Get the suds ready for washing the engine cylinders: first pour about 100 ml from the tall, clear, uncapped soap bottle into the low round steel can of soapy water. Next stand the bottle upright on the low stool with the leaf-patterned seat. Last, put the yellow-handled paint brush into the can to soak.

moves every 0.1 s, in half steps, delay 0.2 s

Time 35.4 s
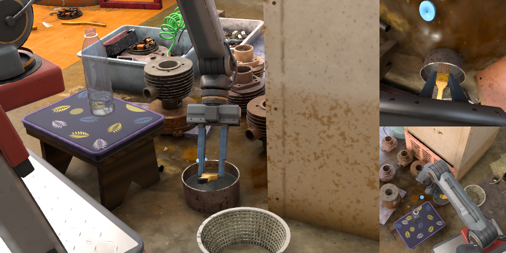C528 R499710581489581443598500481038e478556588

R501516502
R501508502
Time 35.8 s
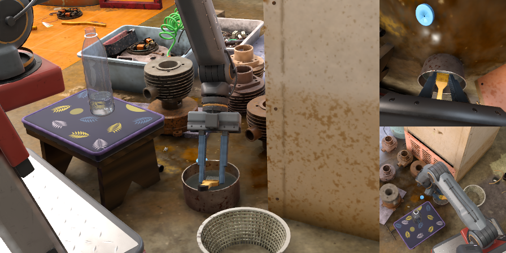C528 R499715581489581443598500481038e478561589

hold
R500500500500500500520
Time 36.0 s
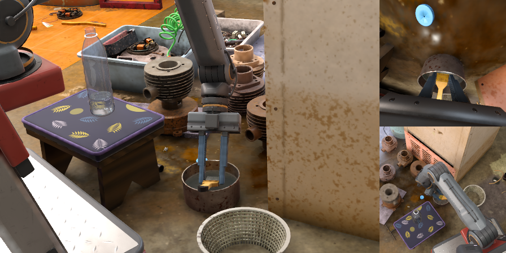C528 R499715581489581443598500481038e478561589

hold
hold
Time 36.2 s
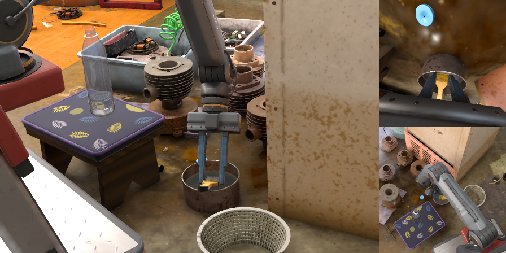C528 R499715581489581443598500481038e478561589

hold
hold
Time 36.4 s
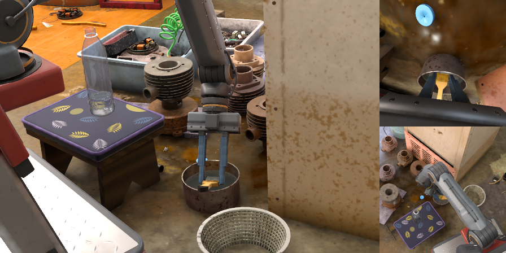C528 R499715581489581443598500481042e478561589

hold
R501492502
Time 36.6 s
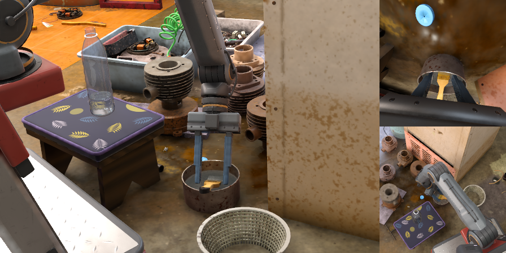C528 R499715581489581443598500481058e478561589

R502478506
R504458514
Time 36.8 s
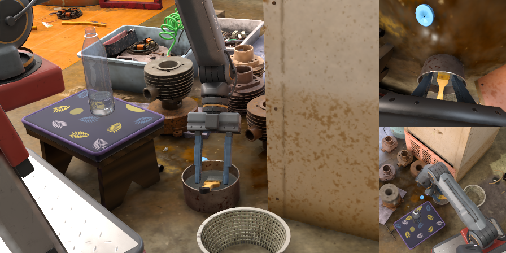C528 R499715581489581443598500481058e478561589

R504440520
R504426524
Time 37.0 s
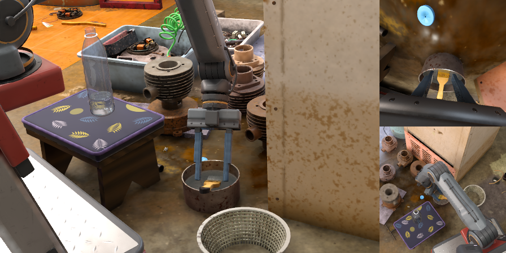C528 R499712582489581443598500481058e478559589

R505420526
R506422524
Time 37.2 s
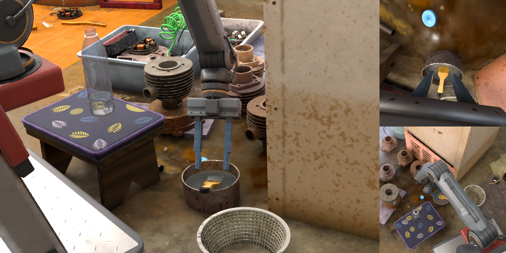C528 R500704585489581443598500481058e477554589

R504430520
R503444516
